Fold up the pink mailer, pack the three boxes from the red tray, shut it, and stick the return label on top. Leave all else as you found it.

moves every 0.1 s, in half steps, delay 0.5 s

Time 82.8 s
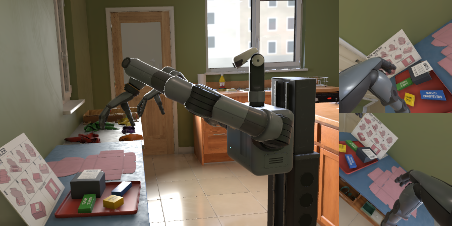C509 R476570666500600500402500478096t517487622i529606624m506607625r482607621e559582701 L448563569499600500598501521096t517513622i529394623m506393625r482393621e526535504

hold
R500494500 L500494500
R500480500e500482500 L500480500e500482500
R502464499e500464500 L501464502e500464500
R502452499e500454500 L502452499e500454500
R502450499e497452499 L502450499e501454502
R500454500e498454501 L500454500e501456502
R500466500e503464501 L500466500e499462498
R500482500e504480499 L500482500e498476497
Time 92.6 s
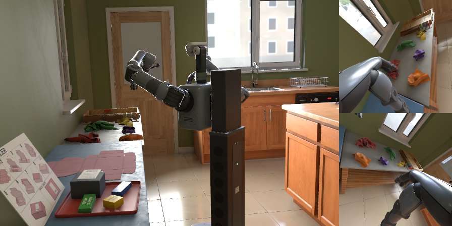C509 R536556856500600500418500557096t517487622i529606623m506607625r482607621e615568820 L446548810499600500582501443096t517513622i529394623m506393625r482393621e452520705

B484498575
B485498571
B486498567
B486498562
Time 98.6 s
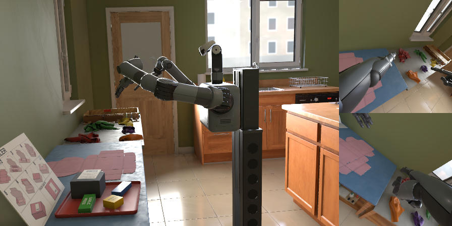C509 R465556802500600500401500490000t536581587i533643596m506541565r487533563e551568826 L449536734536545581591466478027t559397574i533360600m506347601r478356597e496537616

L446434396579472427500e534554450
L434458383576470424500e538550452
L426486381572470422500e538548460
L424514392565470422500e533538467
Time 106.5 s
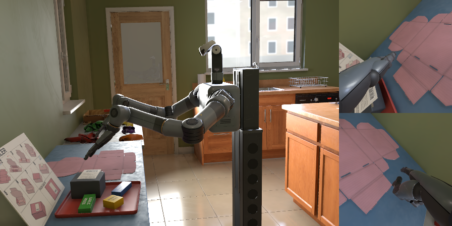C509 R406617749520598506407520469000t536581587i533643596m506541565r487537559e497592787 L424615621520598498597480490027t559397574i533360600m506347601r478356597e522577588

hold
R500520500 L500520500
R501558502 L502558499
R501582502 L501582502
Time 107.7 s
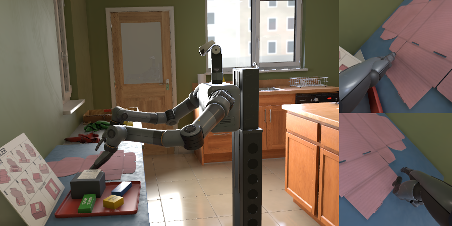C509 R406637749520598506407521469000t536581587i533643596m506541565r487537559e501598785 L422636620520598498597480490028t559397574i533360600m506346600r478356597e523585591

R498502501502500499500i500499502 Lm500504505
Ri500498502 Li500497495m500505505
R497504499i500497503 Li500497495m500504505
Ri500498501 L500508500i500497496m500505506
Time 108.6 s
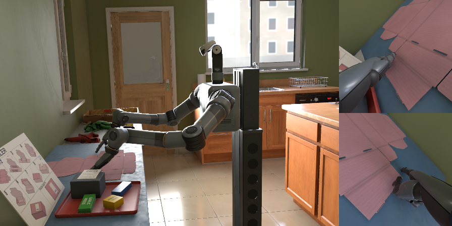C509 R406639749519598506407520469000t536581587i533643596m506541565r487537559e501598785 L423637620518598498598482490029t559397574i533359599m506345599r478356597e524586590

Ri499496505
R500508500i500497504 Lm500507507
hold
Lm500507508
R507506503i500499501 L508508502
R522504504503500493500i500503496 L516504501502498492500
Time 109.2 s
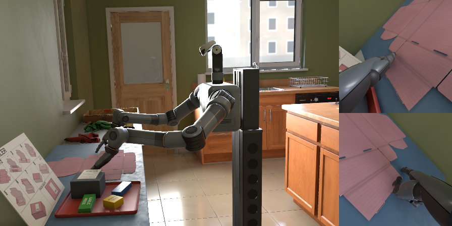C509 R406639749519598506407520469000t536581587i533643597m506541565r487537559e502599785 L422637620518598498598482490028t559397574i533359599m506346600r478356597e524586590

R528502505i501504494 L523502501500498490500m500508509
R517502503i501504494 L527502501500500490500i500498497
R518502502i500502496 L537504504500500490500m500508508
R538502503i500497503 L549506505i500500499
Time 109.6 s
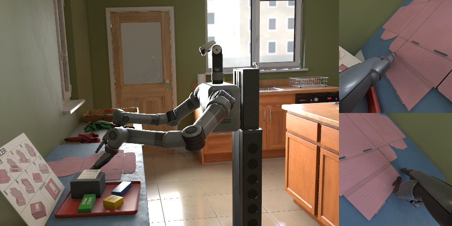C509 R406639749518598506407519469000t536581587i533643597m506541565r487537559e502599785 L422636620518598498598482490028t559397574i533359599m506346600r478356597e524586590

R559500505502502499500i499495507 L561506504500502493500
R568502507i499493510 L567504505i500497496
R568504507 L565504507500502493500
R566504508501502497500i499491511 L562504506i501496494
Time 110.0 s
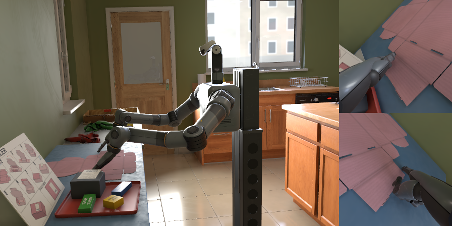C509 R410640750521598506407522469000t536581587i534648590m506541565r487537559e505600788 L427636621520598498598480491027t559397574i533359599m506347602r478356597e527586588

R566506508i499489512 L562504506500502493500i500497496
R568506507i499492509 L565504507
R569508506502502496500i500497503 L565502507501502494500i500500499
R569508509i500501499 L562502506m500505505
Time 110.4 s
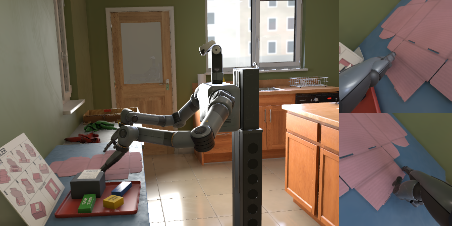C509 R423639751520598507407521470000t536581587i534645593m506541565r487537559e516604795 L439635622520598498597480490026t559397574i533360601m506349603r478356597e537585582

R561506507i500503495 L552504506i500500499
R544504504i501504494 L539504505i501496495m500503504
R526504502501500494500i501504494 L524504503m500503503
Ri501504494 L510504500499502496500m500502502
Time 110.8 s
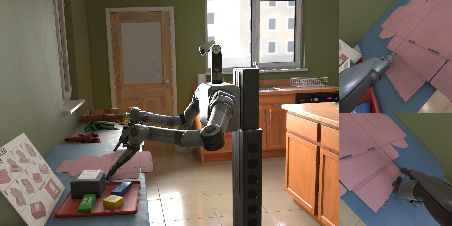C509 R437639752519598506406520471000t536581587i533642598m506541565r487537559e528607800 L452635623521598498597479489026t559397574i533360600m506349604r478356597e547582578

Ri501504493
Lm500501502
Ri500502497 Lm500501502
R490492500498498501500i500501498 L500486510499498498500
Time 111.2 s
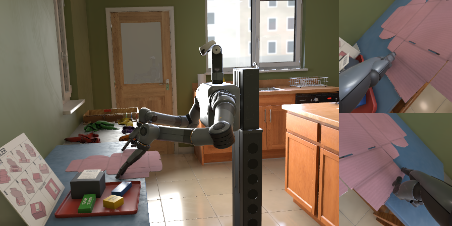C509 R448639754520598506406521472000t536581587i534646593m506541565r487537559e536607803 L461635624521598498597479488025t559397574i533361601m506349604r478356597e553580576

R474476498497492502500i500498502 L490460528499496503500
R464470498495486506500i499495508 L487460552498492511500m500498498
R466478499493484507500i499494509 L495488578496488519500
R468488500491482508500 L505514596497486524500m500497496
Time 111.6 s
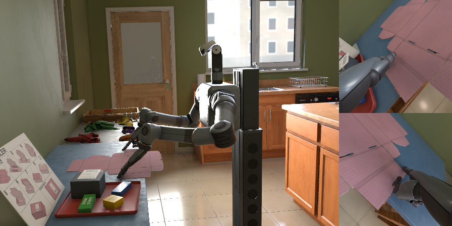C509 R449639754521598506407522472000t536581587i534649588m506541565r487537559e535607803 L462635624521598497597479488026t559397574i533360600m506348603r478356597e553579575

R471496500491480508500i500498502 L506522600498486526500
R473500499490480510500i500501499 L504524599498486526500
R473504499490480510500i500502497 L506526600496486527500m500498498
R474506501490478510500 L506526600496486527500
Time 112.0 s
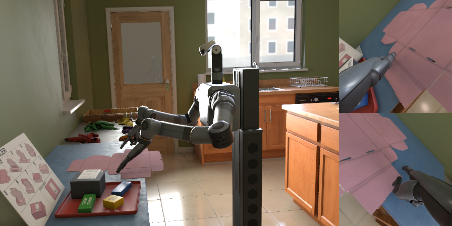C509 R443635753518598505408519465000t536581587i534647592m506541565r487537559e531606803 L460629632516599497598484493026t558397574i533360600m506348603r478356597e549583578

R474504501490478510500 L506524600496486527500e469562572
R474504498490480510500i500503497 L504524599496486527500m500498498e467554576
R474504498491480508500 L504524599496486527500e469550582
R474504501491478508500i500502498 L504526599498486526500e470546588
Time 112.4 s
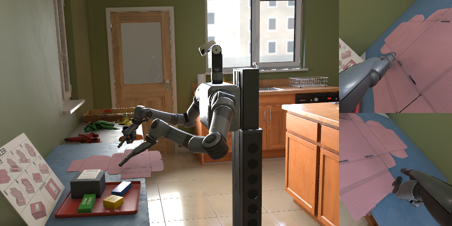C509 R437634753511599500414510451000t536581587i533643597m506541565r487537559e529605803 L460634654497600496600503504026t558397574i533360600m506348604r478356597e544599588

R474504501490478510500i500498502 L504524599498486526500e474538593
R474504501490480510500i500498502 L504528591498486526500e479530590
R474504501490480510500i500501498 L504536580499488523500e485522581
R474504498490478510500 L504544555499492516500e493516558
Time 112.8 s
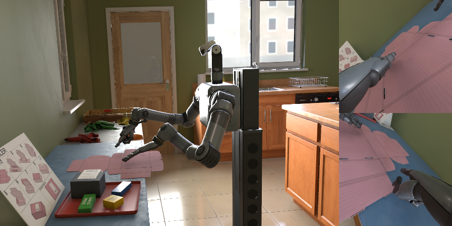C509 R431635752505600494422500437000t536581587i533644595m506541565r487537559e527605802 L461639675478597492596523515028t558397574i533360600m506346600r478356597e537612605

R474504498491478508500 L504548527
R473504499491480508500 L499540506500500507500
R473504499492480510500 L494522499500502517500
R473506499490480510500 L492514496497502521500i500499498
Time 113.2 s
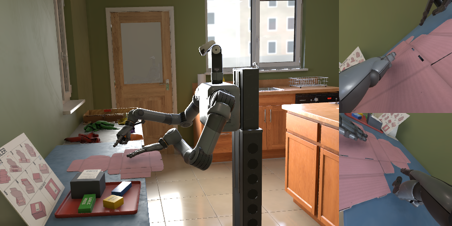C509 R425636752500599488434491426000t536581587i533641599m506541565r487537559e523604800 L461644696461591487588541525027t558397574i533360600m506346601r478356597e532619625

R473506499490478510500 L489514495497500524500i500499498
R472504502491478508500 L489514495495500525500t499500500i500499497
R471504500491480508500 L489512495494502526500i500499497
R473504499491480508500 L488512496494502526500i500499497
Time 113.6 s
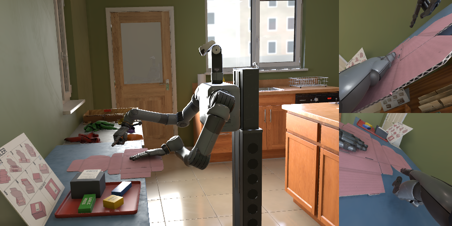C509 R419637752496598480447481417000t536581587i533642597m506541565r487537559e517603797 L461652701453587485582550527028t558397574i533358598m506346601r478356597e532620629

R473504499491478508500 L488512496496500527500t501500500i500499497e487494509
R478504500493484507500 L491510497496500519500t501500500i500499497
R488504501495492503500 L492508496497500509500t501500500i500499497
Li500499496
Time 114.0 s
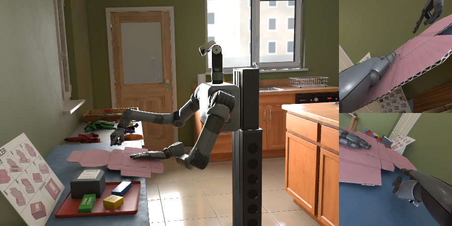C509 R413638752493596472463472412000t536581587i533642597m506541565r487537559e509600792 L458652701437576484571565526028t557396574i533358597m506346601r478356597e532620629

L497508495t501501500i500499495
Lt502501500m500501500
R499500481 Lt501500500i500501502
R498502448497496499500 Li500501503
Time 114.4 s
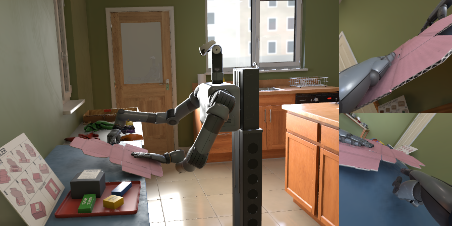C509 R408639752491593466477464409000t536581587i533642597m506541565r487537559e501596787 L456652701425564483559577525028t558396574i533357597m506346601r478356597e530619631

R499504423496492501500 Li500502504
R497502417494490502500 Lt500501500i500501502m500499498
R497502417494490502500 Lt500500501i500500501m500499498
R497504417494490502500 Lt500500501m500499497
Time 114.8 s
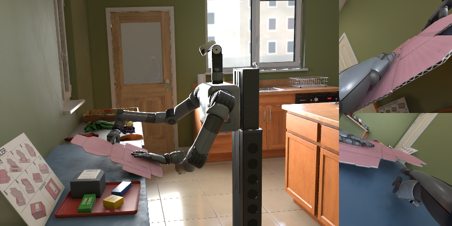C509 R408639751491593465477464410000t536581587i533642597m506541565r487537559e501597787 L456652701424563483559577525028t558397574i533357593m506347602r478355596e530619631

R498502436497492499500 L501508497498500489500t499500501m500499497
R502502472502494499500 L505508497499498474500t499500500m500499497
R505500497507494500500i501505494 L509508496501498463500t499500500m500499497
R505500504507494500500 L512508497503500459500m500499496
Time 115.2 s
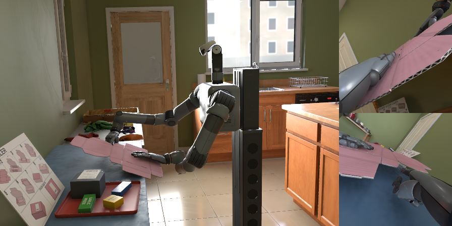C509 R408639735493592461483461410000t536581587i533643597m506541565r487537559e499598780 L456652701424563483559577524028t558397574i533358596m506348603r478356597e530619631

R504498502507494500500 L512510497504500456500
R504500502509494499500i501504494 L511512498504500456500m500499496
R504500502509494499500i501504494 L511514498506500455500m500504502r500503504e505502497
R503500501507494500500 L511514498509500453500m500503502
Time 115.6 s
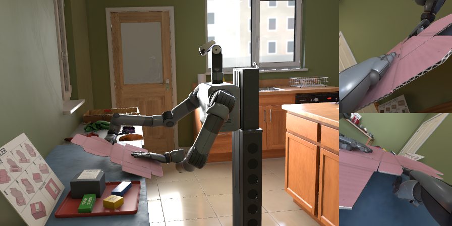C509 R408640725495592461488460409000t536581587i533642598m506541565r487537559e497598776 L458652701431571483566570525029t559397574i533357596m506346601r478355596e531620630

R503490498513490501500i501504494 L508514497508502458500i499505506m500503504r501505506
R502472496523484501500 L505518497t498499500m500503505
R502460492528480502500 Li499506507m500504507
R502458489530480501500 Li499509511m500505508r501507508
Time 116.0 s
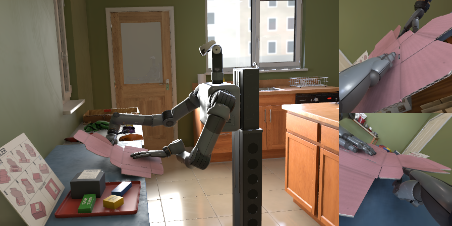C509 R410640726497594467491466406000t536581587i534644595m506541565r487537559e496597776 L461652702451586486582551527032t559397574i534354592m506343594r478353593e533621629

R504458488533480502500 Li499510512m500506509r501507509
R504462492533478502500i501504494 Lm500506508r501507509
R508466494533478502500i501504494 Lm500507508r501508509
R515470494531478503500i501504494 Li499509510m500507508r501509510
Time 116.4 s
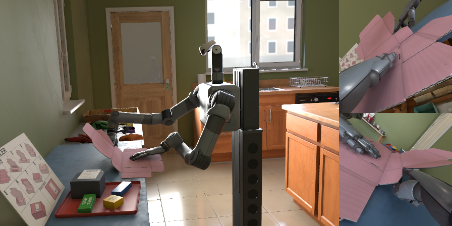C509 R411638727499598479500479402000t536581587i534644595m506541565r487537559e493593775 L463651702465593489589536529033t558397574i534353590m506343593r478351591e534621629

R524474493531476506500 Lt500500501i499510511m500507509r501509510
R532478493529478507500i500500499 Lt501500500i499510511m500508509r501509510
R539482493532484507500i500498502e502494518 Li499511512m500507509r501510510
R545486496533490509500i500498504 Lt499500500m500506507r501510510
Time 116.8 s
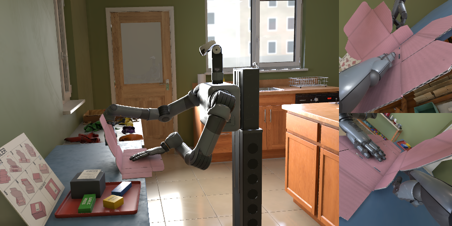C509 R412630725499600502516502401000t536581587i534648590m506541565r487537559e488586772 L463651702465593489589536529031t557396574i534354593m506344596r478353594e534621629

R548498496530496509500 Lt499500500i499511511m500506507r501510510
R542516498523502506500 Lm500508508r501510510
R535526498515504504500i499495506 Li499511511m500508509
R532530500512504504500i499492509 Li499511511r501510510
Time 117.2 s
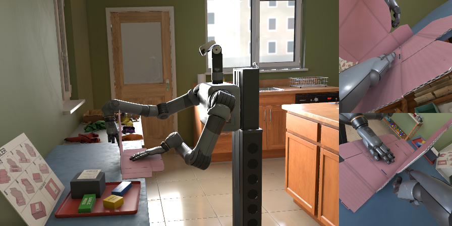C509 R417623724492597524530525408000t536581587i534649588m506541565r487537559e487584774 L463651702465593489588537529030t558397574i534356594m506345598r478354595e534621629

R526526502510504500500i499489513 Lr501510511
R517526503509500499500i499489513 Li498512511m500508509
Ri499489512 Lm500509509
Ri499488512 Li498512511m500509510r501510510
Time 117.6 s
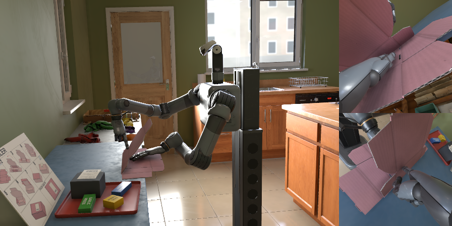C509 R427622724486591540529542414000t536581587i534648590m506541565r487537559e490586778 L463650702465593489588537529029t557397574i533356595m506346599r478355596e533621629

Ri499489511 Li498512512r501509509
hold
Lr501509509
R490514510507492500500 Li499511511
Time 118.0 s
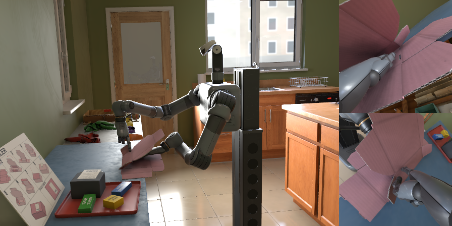C509 R430624723487590541525543413000t536581587i533644595m506541565r487537559e492588780 L463650702464593489588537529029t557397574i533357596m506346600r478355597e533621629

R465500509498490497500
R446494510489490495500i499491509
R439500510481494494500i500499501
R444510509476502492500i501508492
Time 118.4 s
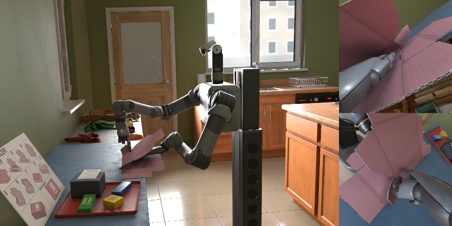C509 R430624723487591540525542413000t536581587i533643596m506541565r487537559e492588780 L463650701464593489588537529028t557397574i533358597m506346601r478356597e533621629

R450520512476508492500i501510489 Lr501509508
R457526515479514495500i501510489 Lm500508508
R465528519483516497500i501508489
R469528521490514500500i500502498 Lm500509509r501509509
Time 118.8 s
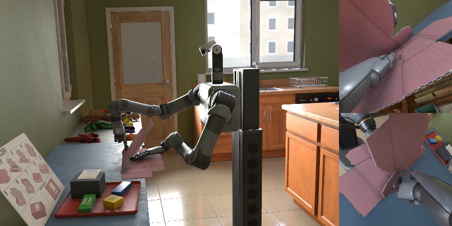C509 R421623725490595530530532410000t536581587i532635605m506541565r487537559e488585776 L463650702464593489588538529028t557397574i533357597m506346601r478356597e533621629

R470530523496510501500i500497504 Lr501510509
R475524517i499495506
R485512510 Lm500509509
Ri500499502 Lr501510510
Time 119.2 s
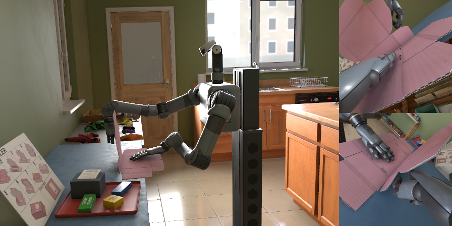C509 R412627727497599516523516404000t536581587i534647591m506541565r487537559e486583772 L463650702464593489588537529028t557397574i533357597m506346601r478356597e533621629

R498502501 Lm500509509
hold
R502506521503504501500i500499500 Li499510510
R509512556507512500500i500501499 Lm500510510r501509509
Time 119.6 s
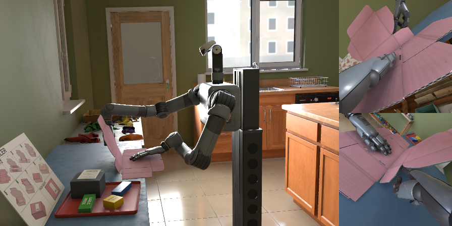C509 R408632730498599514518514403000t536581587i533643596m506541565r487537559e485582770 L463650702464593489588538529028t557397574i533358597m506347601r478357597e533621629

R522510575510516500500i500500499
R535504568507516500500
R546496546504514499500i500499501
R556488525503514498500i500499501 Li499510509
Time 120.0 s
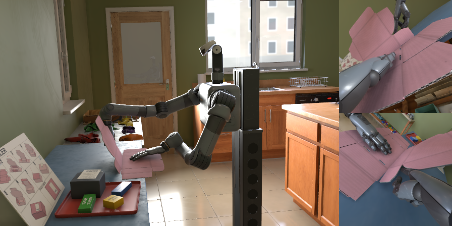C509 R408632732497599515517515403000t536581587i533643597m506541565r487537559e486583771 L463650701464593489588538528028t557397574i533358597m506347601r478357597e533621629

R562486506502518499500 Lr501508509
R566488494500526500500
R565494482499532498500i500501499
R560500471499536498500i500503498 Lr501507508
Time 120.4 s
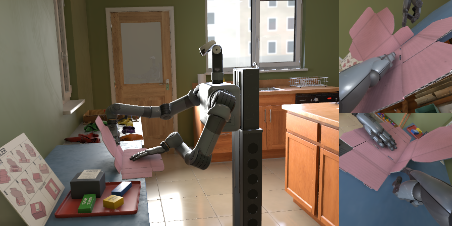C509 R416632746499598520506521402000t536581587i533643596m506541565r487537559e494588785 L463650702464593489588538529028t557397574i533358597m506347601r478356597e533621629

R553506464499536498500 Li499510510r501509509
R546508461500536500500i500503497 Lr501511510
R539510461502534499500i500503497 Lm500510511r501512511
R535512459501534497500 Lr501509508
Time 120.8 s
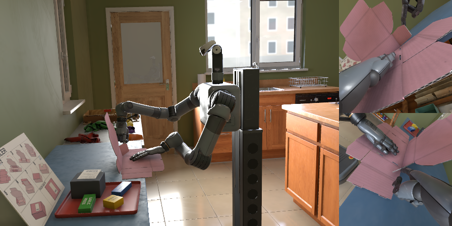C509 R431629745502598521487521403000t536581587i533641598m506541565r487537559e506594796 L463650702464593489588538529028t557397574i533358597m506347601r478356598e533621629

R530512458499534498500i501504494 Lr501507507
R522510458500532500500 Li499509509
R512508468500524500500i501504494
R503506483i501504494
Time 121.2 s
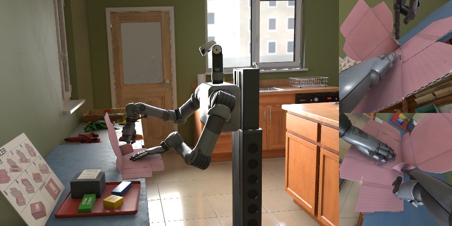C509 R442630737508598520461521410000t536581587i534644595m506541565r487537559e515599799 L463650702464593489588538529028t557397574i533358597m506347601r478357598e533621629

R493500514500494500500i501504494 L504514499506500477500m500511510
R480488552500476500500i500503494 L504490499510498464500
R463486576499474498500i500501498 L506472501513498455500r501507507
R446490580i500499502 L506460501513498452500r501505505
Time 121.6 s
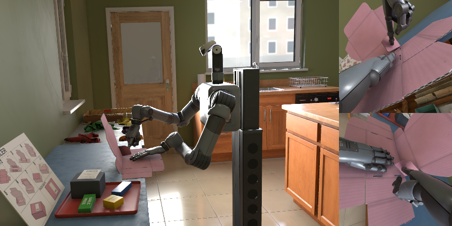C509 R447631729512598517442521421000t536581587i534647592m506541565r487537559e518604797 L463650702464593489588538529028t557397574i533357597m506346601r478356597e533621629

R453496559500496500500i500498504 L507468500513498462500e490498521
R476498526i500497504 L504484499i499503503m500507507r500502502
Ri499496505 L503498498503500491500i500501501m500506505r499495495
R500498500i499496505 Li500499499m500504504r499493493
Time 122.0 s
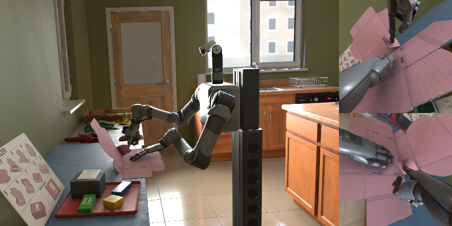C509 R443630738510598518451521415000t536581587i534649588m506541565r487537559e517600800 L464646702478597492592523531025t557397574i533361600m506349604r479360601e533621632

Li500498498m500503503
Li500496496
R500498500 L501500497i501494494m500502502
R502486499e498484501 L501488497i501495494m500501501e502486499
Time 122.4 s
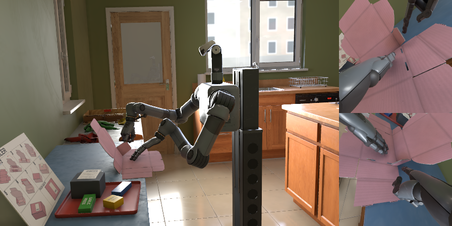C509 R437629745510598518453521414000t536581587i534645593m506541565r487537559e516598801 L465641702493600497594507533022t557397574i532365605m506352607r479362603e531621634

R500468500e498466501 L501472497m499500500e502468499
R500454500e497456499 L502456499i500498498m500496496e500458500
R502450499e497456499 L502448499m500495495e499458503
R502452499e497456499 L500450500m500496496e499458503
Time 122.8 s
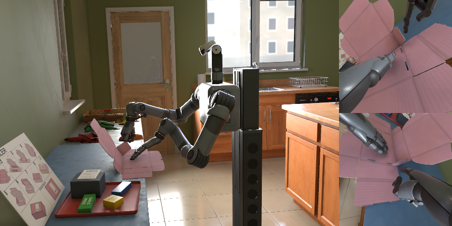C509 R437629746510598518453521414000t536581587i533643597m506541565r487537559e516598801 L465641702494600497594507533024t557397574i533361600m506352606r478356597e531621634

R500458500e497458499 L500458500e498458501
R500460500e499460498 L500462500e500460500
R500462500e499460498 L500462500e500460500
R500462500e500460500 L500462500e500458500
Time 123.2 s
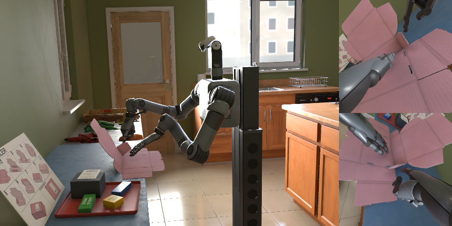C509 R437620745510598518453521414000t536581587i533643597m506541565r487537559e515589802 L465632702495600498594505533027t557397574i533357596m506349604r478356597e531613635

R500470500e502462499 L500470500e503460498
R500486500e502476499 L500484500e503472498
hold
hold
